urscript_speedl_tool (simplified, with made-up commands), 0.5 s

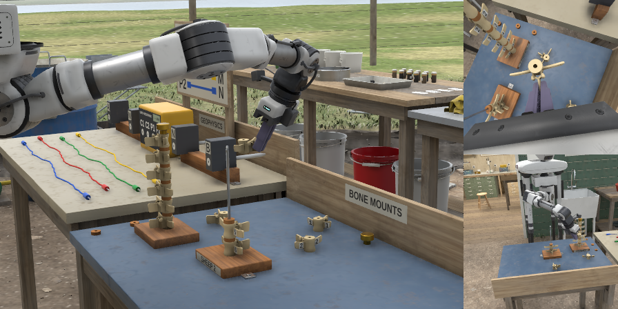R 54 335 1681, -40 89 24, 50 0 87, 3. Base. Camera 546, -1 21 98, 100 3 0

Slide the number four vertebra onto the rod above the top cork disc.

speedl(in_tool([0.020, -0.178, -0.154, 0.51, -0.01, -0.96]), a=5)
rq_move(254)
set_base([0.000, 0.000, 0.000])
